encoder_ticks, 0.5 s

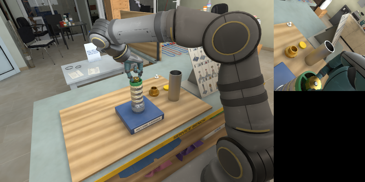R joints 14 21 49 82 -48 102 119, 460 68 997, 0 0 -100, 9 -100 0, 11, tips 12 24 104, 13 55 105, 6 38 52. Torso joints 429. Base. Camera 7 295 1273, 74 -37 -56, -49 -87 -7
2206,2289,2611,2985,1501,3211,3398,11,12,24,104,13,55,105,6,38,52,429,0,0,2048

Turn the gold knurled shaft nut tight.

2276,2238,2664,3047,1497,3127,3295,13,12,23,104,13,57,105,6,38,53,429,0,0,2048
